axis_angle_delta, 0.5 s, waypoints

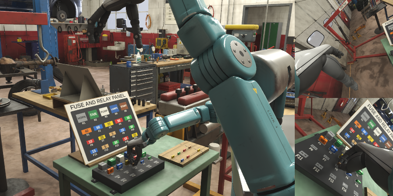R 506 -423 66, 6 -3 -100, 87 -50 7, 0, tips 15 39 124, 23 55 125, 7 54 126. L 454 -19 608, 10 0 -100, -100 0 -10, 96, tips 15 12 123, 21 -106 124, 4 -106 125. Base. Camera 245 642 639, 19 -95 -25, -98 -20 2

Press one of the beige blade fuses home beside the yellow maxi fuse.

right position: -0.1 -0.1 -0.9; gripper: 0.0; thumb: 0.2 1.3 -0.5; index: -0.2 -0.7 -0.3; middle: -0.1 -0.7 -0.3
left position: 0.0 0.0 0.0
